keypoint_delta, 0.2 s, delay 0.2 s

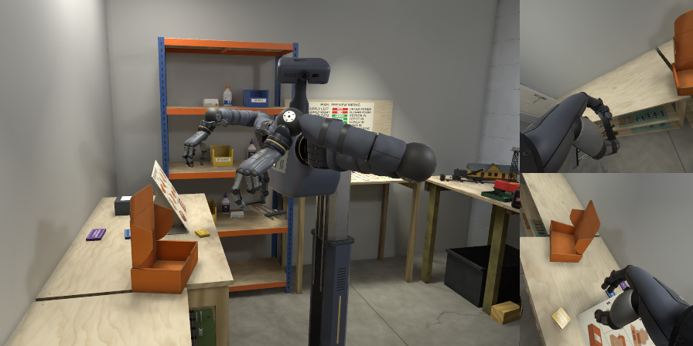R -265 284 1606, 0 100 0, -69 0 -72, 40, tips 15 20 125, 24 74 125, 6 75 126, -10 41 66, -21 39 60. L -19 260 939, -1 100 0, 85 1 52, 44, tips 15 -14 125, 24 -69 125, 7 -76 125, -10 -43 56, -22 -42 51. Base. Camera 607, 0 20 98, 100 -1 0

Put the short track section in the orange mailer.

R501500501497500497503500503t500501500i500499500r500500500l500500499 L499500500488500492512500508t501479497i499505499m499514496r500501500l500500500 B500500535
